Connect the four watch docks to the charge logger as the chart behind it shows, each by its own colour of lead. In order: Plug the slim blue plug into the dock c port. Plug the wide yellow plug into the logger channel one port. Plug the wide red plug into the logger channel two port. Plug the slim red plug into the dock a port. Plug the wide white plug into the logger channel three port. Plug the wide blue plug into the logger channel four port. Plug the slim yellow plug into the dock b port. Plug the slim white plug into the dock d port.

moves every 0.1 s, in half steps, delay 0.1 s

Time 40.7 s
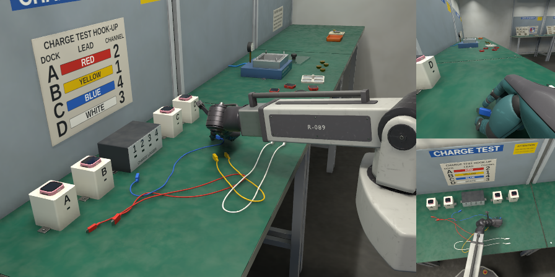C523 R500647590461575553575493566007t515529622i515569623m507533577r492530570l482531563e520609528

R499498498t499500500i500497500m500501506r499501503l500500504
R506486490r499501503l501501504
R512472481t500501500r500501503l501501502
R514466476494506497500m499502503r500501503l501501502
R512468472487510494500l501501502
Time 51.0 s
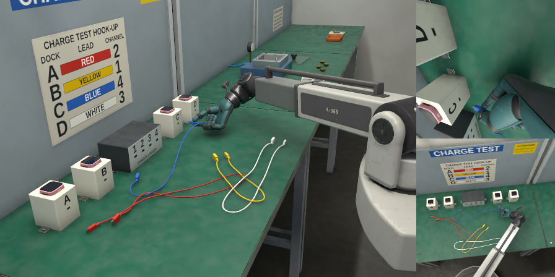C523 R481637600408498460498600501000t517542623i516560622m507533572r492529564l483531557e540607593

R470508512m500500499
R482506505502500499500
hold
hold
hold
R495500503
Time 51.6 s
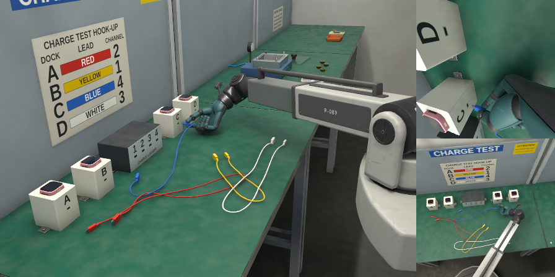C523 R476639602408500460499600502000t517542623i516560622m507533572r492529564l483531557e534609596

R490500506
R489500504
R489500501
R493500500
R495500499
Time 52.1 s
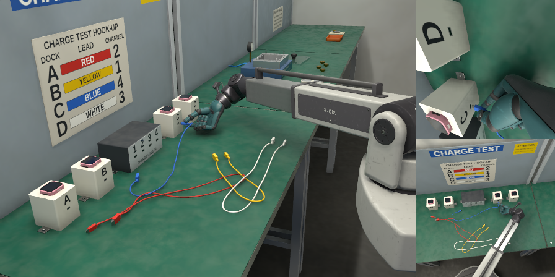C523 R474639603408500460499600502000t517542623i516560622m507533572r492529564l483531557e533609597

R495500499
R495500499
R495500499500498500500
R493500500500494500500
R495500503500488500500
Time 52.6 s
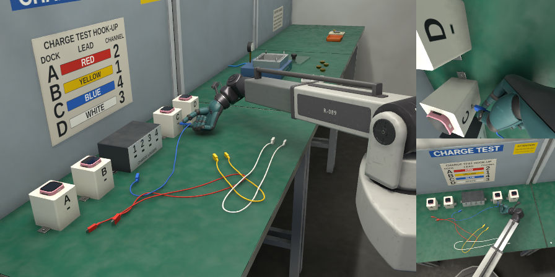C523 R473639603409500459499600502000t517542623i516560622m507533572r492529564l483531557e532609597

R495498507500484500500
R494498510500480500500t501512495i501492498
R494500510500480500500t502514494i502490497
R495500507500488500500t502516493i502487496
Rt502517493i502484496
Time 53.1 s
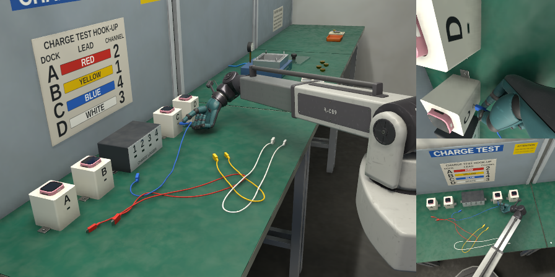C523 R473639605416500446499600502000t516543622i516561622m506533572r492529564l483531557e528609606

Rt503518492i503483495m501499498
Rt503518491i503481494
hold
Rt503519491
Rt503522489i503479493
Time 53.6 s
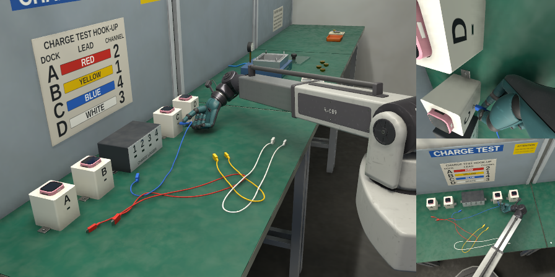C523 R473639605417500445499600502000t516544622i516561622m507533571r492529564l483531557e528609607

R495500499499504503500t504526486i505474490
R492500498498506504500t504527485i505473490
R492500498499508503500i505473489
R490500499504508500500
R488498500508506498500
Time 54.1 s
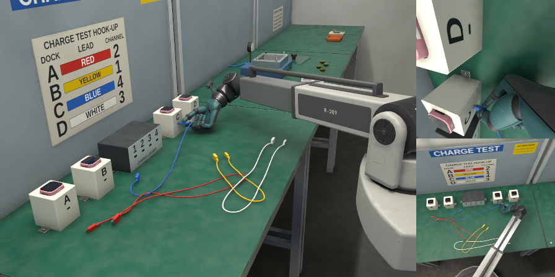C523 R473639605415498448497600501000t516544622i516560622m507533571r492529564l483531557e529610605

R489496501508504498500
R487496501503502501500
R486496499497500502500
R484498500493500504500
R484500500492502507500
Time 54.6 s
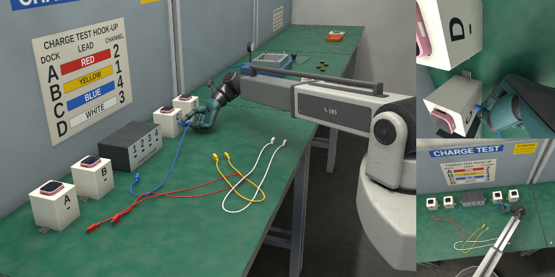C523 R472639605414500449498600504000t516544622i516561622m507533571r492529564l483531557e528608604

R485500502498502504500
R483498503503500501500
R485498502503500498500
hold
hold
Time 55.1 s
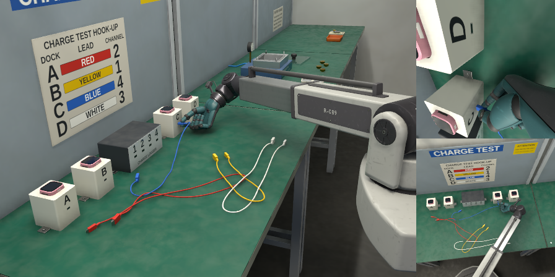C523 R471639605414499449497600502000t515545622i516561622m507533571r492529564l483531557e527609605

hold
R487498501496498505500t507528484i506469487
R485498502492496509500t508530482i507467486
R484498504495496507500i507467485
R484500504499496505500t505531480
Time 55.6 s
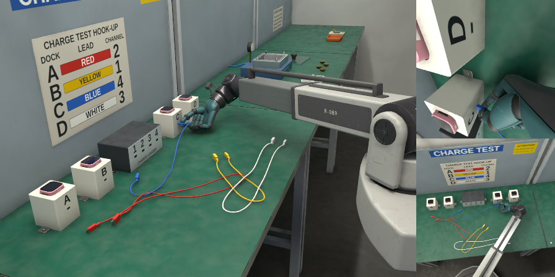C523 R471639605415494448494600498000t515545621i516561622m507533571r492529564l483531557e527611606

R482498505
R482496505499498503500
R485494502499500503500
hold
hold
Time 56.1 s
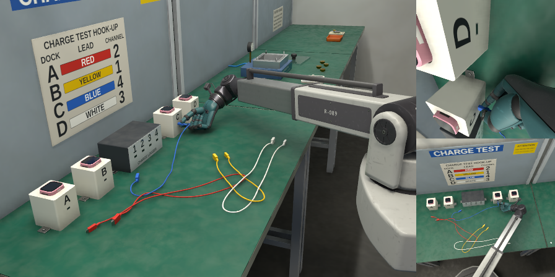C523 R470639605416492446493600497000t511547620i516563622m507533571r492529564l483531557e526612608

R491496501
R496498500
R497498499
R498500501
R500500500
hold
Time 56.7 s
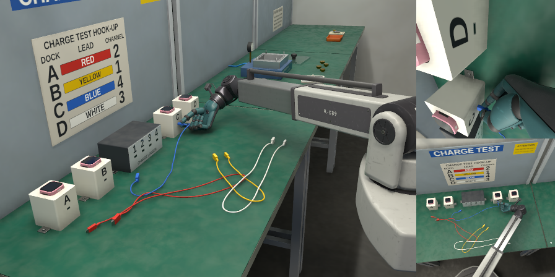C523 R470639605416492446493600497000t512546621i516562622m507533571r492529564l483531557e527612608

R500498500
Rt506528484i506470488
Rt506531481i506467486
hold
Rt505524487i505474491m500499499
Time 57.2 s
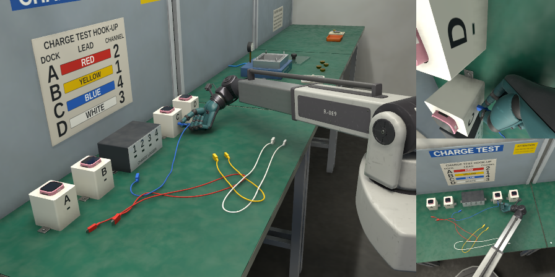C523 R471639605416492446492600497000t513546621i516562622m507533571r492529564l483531557e527612608

R498500501t501508497i501491498m500500499
Rt500499500i500501500m501500500r500500501l501500500
Rm501500500r500501500l500501500
Rt500500499r500500499l499500500
R497500499t500500499i500501500r500500499l500499500
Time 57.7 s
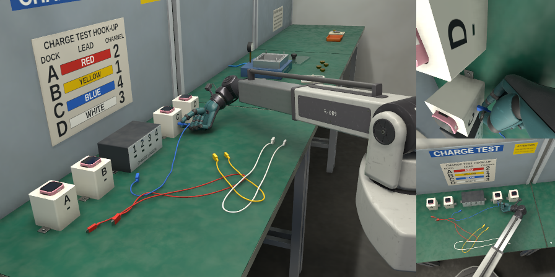C523 R471639605416492446492600497000t513543622i516564622m507534571r493529564l483531557e528613608

Rt500498499i500502500l501500500
Rt501491500i500507500m499500504r500500503l501500504
Rt501485501i499508501m499501506r499500503l500500505
Rt501487501i499505500m499502510r499501509l500501510
Ri500501500m500502506r499501506l500500507
R503498501t501498500i500498500l500501503
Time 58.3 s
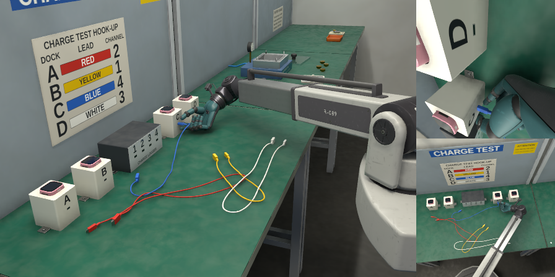C523 R471639605416492446492600497008t514530622i515572623m506534578r492529569l482530562e527613608

R516498507i500497500m500501503r500501503l500500504
R534492515i500497500m500501503r500501503
R552476514i500497500r500501503l500501504
R563460505499500498500m500500502r500501503
R553454488501502490500m500500503
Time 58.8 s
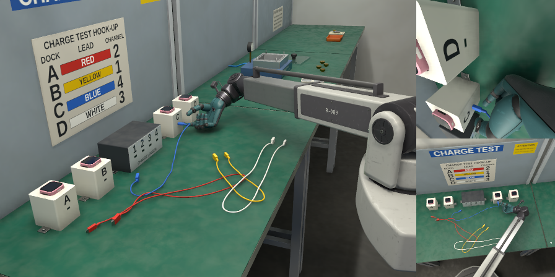C523 R478636608416492446492600497009t515528622i515569623m507536583r492531576l482531568e534610610

R536456470503504482500l500501502
R520470463506506474500
R512486461510508469500
R509494463512508468500
R508494461512508468500
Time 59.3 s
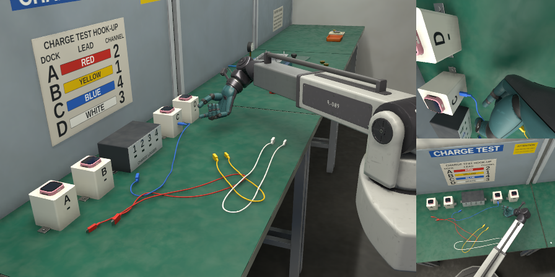C523 R488628601413510451511599502009t515528622i515567623m507536586r492532578l482532571e540595599

R508496461513510467500
R508498458516510468500
R508498458517508469500
R507498457520508470500
R507500457520508470500
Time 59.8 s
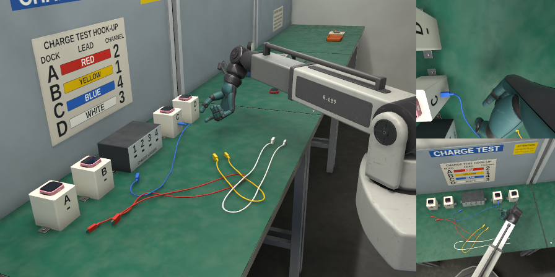C523 R491628591417542463540591512009t515528622i515567623m507536586r492532579l482532571e535584581

R509500456520506470500
R507502457520506470500
R507504457520506470500
R506506455520506470500
R506508455520508470500
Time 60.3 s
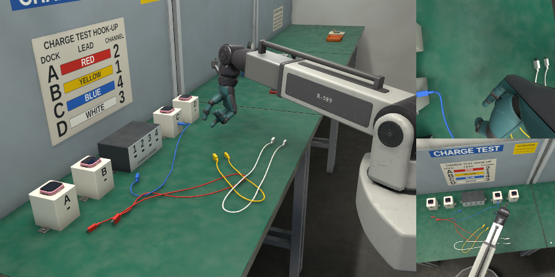C523 R495630580431569479564573525009t515528622i515567623m507536586r492532579l482532571e527578560

R507508457520508470500
R506508458518508471500
R507510459518508471500
R505512460520508470500
R505512460520510470500
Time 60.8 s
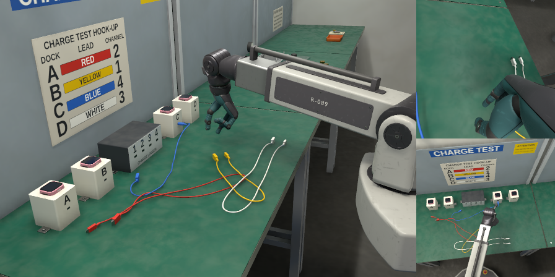C523 R498632569451587498583547530009t515528622i515567623m507536586r492532579l482532571e518579541

R506512462521512472500
R504512463522512474500
R504512463523512475500
R505514465524514477500
R504514467525514479500
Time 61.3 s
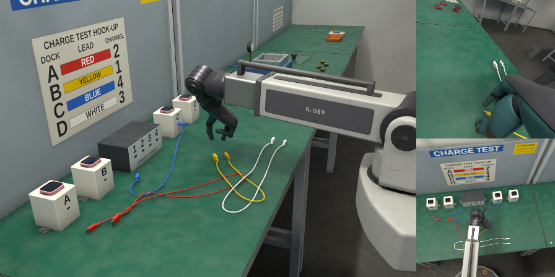C523 R501636559476595521594518527009t515528622i515567623m507536586r492532579l482532571e508585524

R502512471521512481500
R502510476519510485500
R502510483515508489500
R502508487509506492500
hold
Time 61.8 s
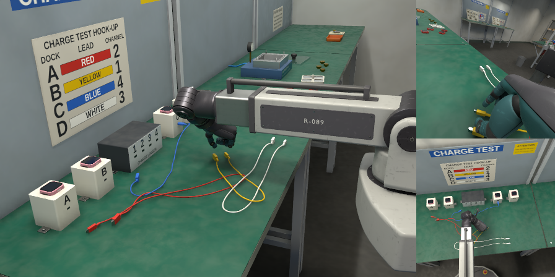C523 R503639552493591541598499519009t515528622i515567623m507536586r492532579l482532571e501594512

R499500498502500499500
hold
hold
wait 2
R498502501
R499502503
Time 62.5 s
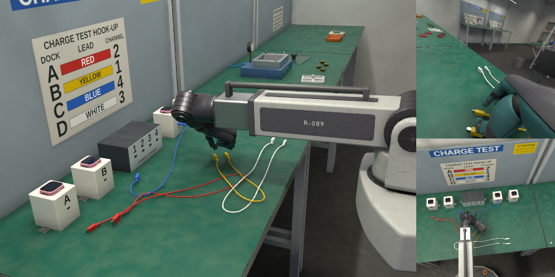C523 R503639552495590544598497518009t515528622i515567623m507536586r492532579l482532571e500595511

hold
hold
hold
B501504500
B503514500
B504524500
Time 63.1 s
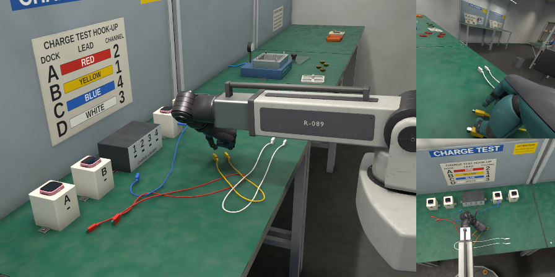C523 R503639552495590543598497518009t515528622i515567623m507536586r492532579l482532571e500596510

B504525500
B503516500
hold
hold
hold
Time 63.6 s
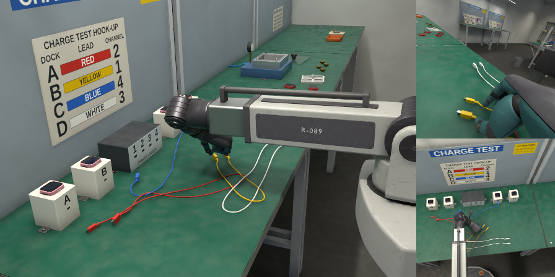C523 R499639542495590544598496518009t515528622i515567623m507536586r492532579l482532571e497596502

hold
hold
hold
hold
R495506507500492500500
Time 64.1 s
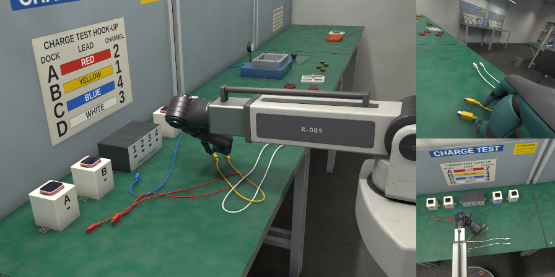C523 R500639542495590543598497518009t515528622i515567623m507536586r492532579l482532571e497596502

R494512513500484500500
R492514514500480500500
R492516514500482500500
R494518513500488500500
R495520512
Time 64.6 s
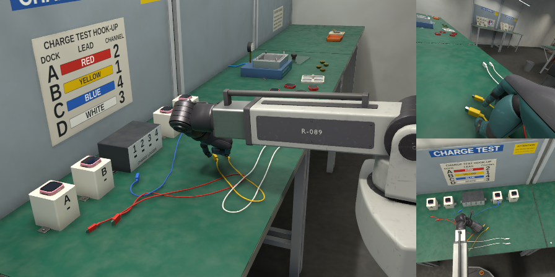C523 R498643546490590542595496531009t515528622i515567623m507536586r492532579l482532571e499598501

R496518509
R498516508
R499512505
R498506504
hold
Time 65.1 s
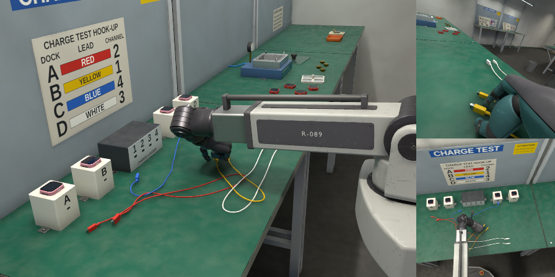C523 R497647548489590542595496532009t515528622i515567623m507536586r492532579l482532571e499602503

hold
hold
R498502501503500501500t500502500i500496499
R500504500504500502500t500504500i501494499
R500502500i500497500
Rt500504500i500501500
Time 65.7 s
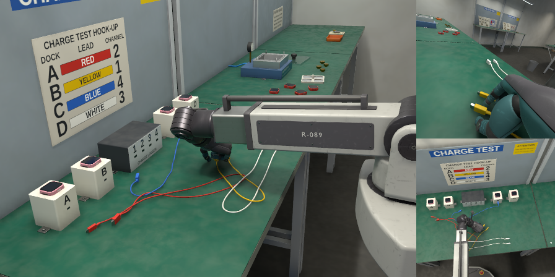C523 R497647548488589544595497532004t515530622i516563622m507536586r492532579l482532571e500602503

Rt500504500i500501500
Ri500498500
Rt500504500i500499500
hold
Rt500503500i501498499
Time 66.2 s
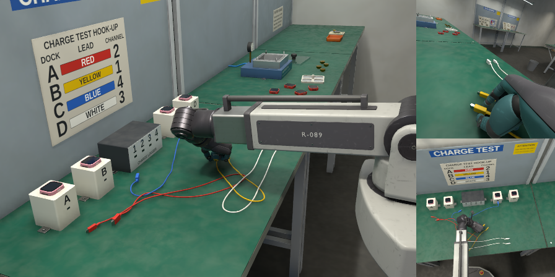C523 R497647548488589544595497532000t515536622i516563622m507536586r492532579l482532571e500602503

Rt500503500i501496499
Rt500503500i500501500
Rt500504500i499506501
Rt500505498i499502500r500499498l501500499
Rt501512495i501492498m500498496r500499496l501499497
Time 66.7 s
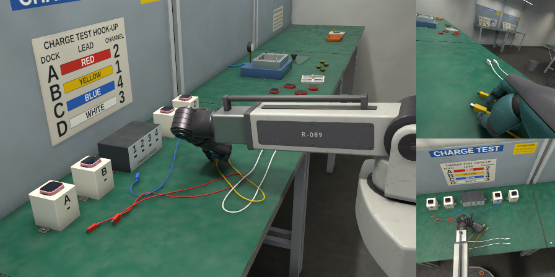C523 R497647548488589544595497532000t516540622i516565622m506537587r492532578l482532571e500602502

Rt502517492i503484496r500499496l502499496
Rt499499500i499505501m500500501r499500501l500501501
Rt500506498i500499500m500499499r499500500l500501501
Rt501512495i501491498m500498496r500499496l501500497
R498496501t501515493i502486496r500499496
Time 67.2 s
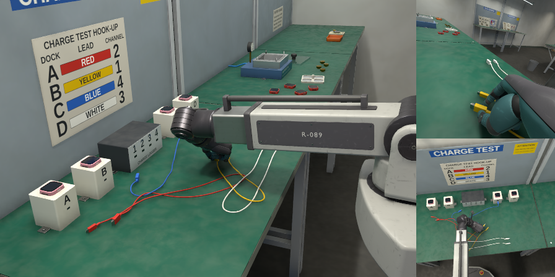C523 R497647548488589544595497532000t516542621i516564622m506536585r491531577l482532569e500602503

R498488501t501515493i502487496m500498496r500499496l502500496
R498478501m500498496r500499496l501500496
R500472500m500498496r500499496
R500472500m500498496r500499496l501500496
R498478501m501499496r500499496l501500496
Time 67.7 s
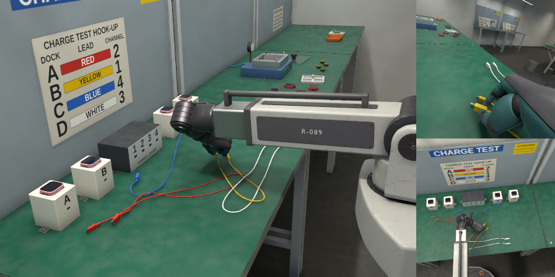C523 R497642548488589544595497532000t516544620i516562622m506535582r492529570l483531561e500599502

R498488501
Rm500499496r500500496l500500498
hold
Rt501514494m500499496r500500497
R497500499m501499496r500500497
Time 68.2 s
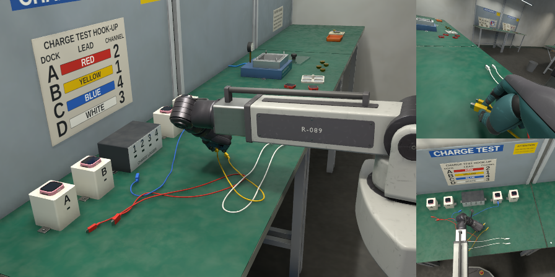C523 R497640548488589544595497532000t516544620i516563622m506535578r492529566l483531557e500596502

R495496499498496504500
R492490498492492509500i502486497m500499496
R488486495485488513500
R484484493480484518500t501513494i502486496m500499496
R482482492479482524500t501514494i502485496m500499497
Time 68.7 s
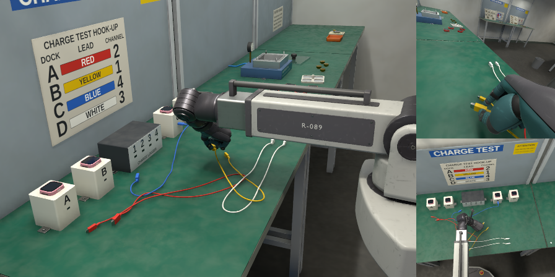C523 R495637546478591535592507539000t516544620i516563622m507534574r492528565l483531557e502592503

R482482492478482526500t502515494i502485496m500499497
R482484492478484526500
R481484490478484526500
R478484490479484528500
R478486490480486530500
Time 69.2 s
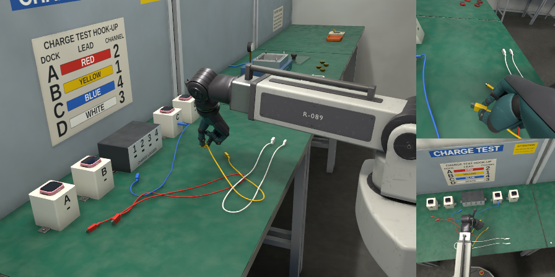C523 R489633543452587511579537548000t516545621i516563622m507533571r492528565l483531557e512583507

R477488488480488530500
R475492489477490529500
R474494487476490527500
R472496488476490527500
R471500486475490528500
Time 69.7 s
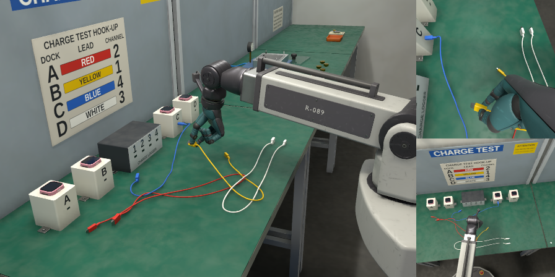C523 R481629539430571489560566545000t516545621i516564622m507533571r492528565l483531557e519579512

R471502486474492527500
R470506485473492525500
R470510485470490524500
R470512487470490524500
R470516487472490523500
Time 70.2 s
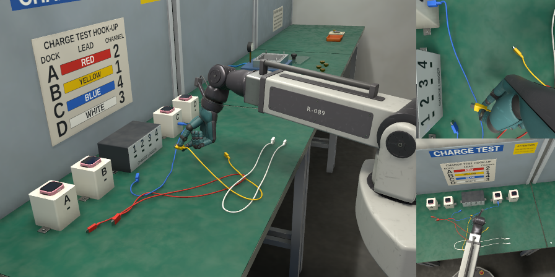C523 R473629534417546468538588529000t516545621i516564622m507533571r492528565l483531557e523583521

R471518486472488523500
R471518486473488522500
R471518489478490522500
R473518493481492520500
R472516500487494514500
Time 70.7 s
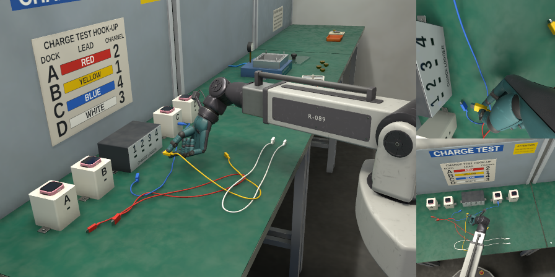C523 R465633530414519452516598510000t516545621i516564622m507533571r492528565l483531557e522594529

R472510504492496507500
R481504504
hold
hold
hold
R482508508501502502500
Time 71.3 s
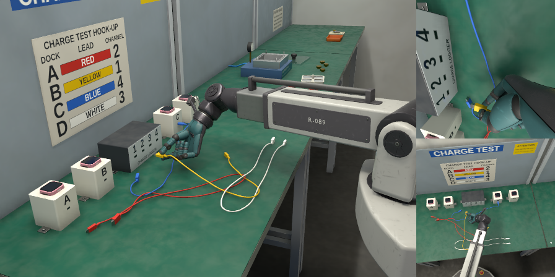C523 R461634530415512449511599505000t516545621i516564622m507533571r492528565l483531557e519598533

R466514517
R456516520502502503500
R455516521502504503500
R463514519501504502500
R473510513501504502500
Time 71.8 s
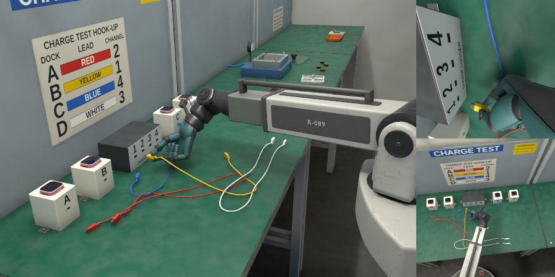C523 R452637534414511451509599506000t516545621i516564622m507533571r492528565l483531557e512602537

R485504506
hold
hold
hold
R496504500
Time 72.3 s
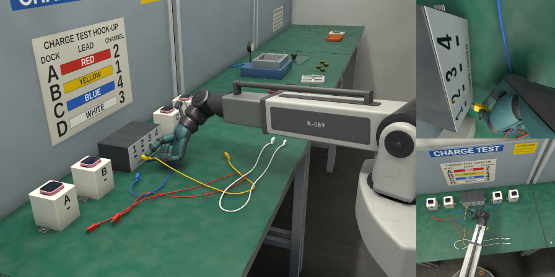C523 R448638536413510452508599507000t516545621i516564622m507533571r492528565l483531557e509603538

R492506502
R490504503
R489502504
R490500503
R492500502t503515493
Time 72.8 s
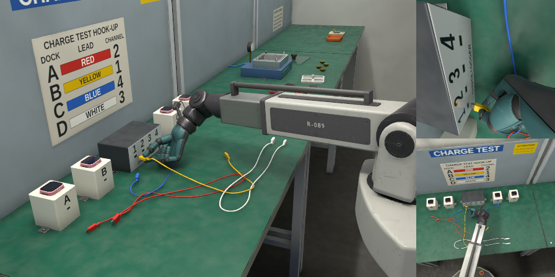C523 R446639537413510452508599507000t516545621i516564622m507533571r492528565l483531557e507604539

R492500502
R494500501
R495500499
hold
R495500499
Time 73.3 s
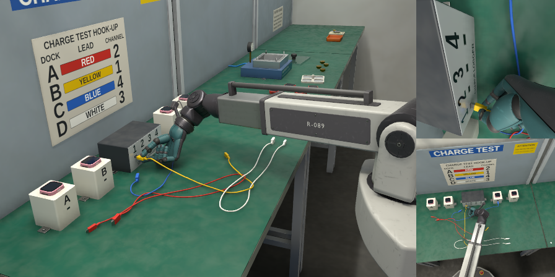C523 R445639537413510452508599507000t516545621i516563622m507533571r492528565l483531557e506604539

R494500501500496500500
R494500506500490500500
R495500507500484500500
R494500510500480500500
R494500513500480500500
